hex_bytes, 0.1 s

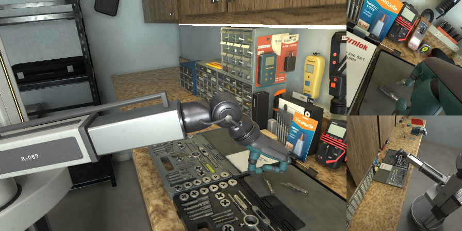R 216 411 549, 1 100 1, 100 -1 -2, 11, tips 17 26 104, 17 68 105, 6 37 86, -9 32 79, -18 32 70. Camera 470, -3 37 93, 100 9 0

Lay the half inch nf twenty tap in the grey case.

7FD80680A80A804803E637FE811802800800800800800800800800800800800800
